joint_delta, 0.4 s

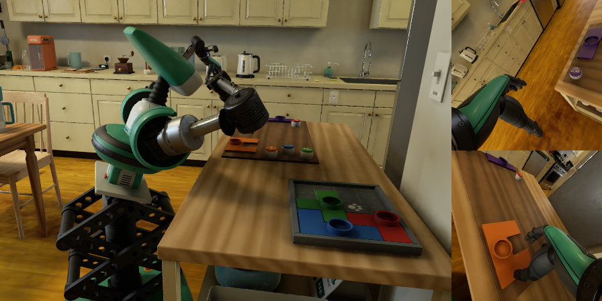R joints 143 46 -88 132 87 -86 78, 438 -54 941, 1 -1 -100, 98 18 1, 73, tips 15 3 125, 23 90 126, 6 91 126, -10 40 66, -21 39 59. L joints 113 77 -43 91 65 -109 29, 510 510 1057, 0 0 -100, -87 -49 0, 96, tips 15 12 123, 21 -106 124, 4 -106 125, -12 -107 122, -28 -104 102. Torso joints 88. Base. Camera -56 -1222 1284, 33 89 -32, 94 -34 2

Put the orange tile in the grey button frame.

R491417498479484508553499t500499500i500500500m500500500r500500500l500500500 B500500500
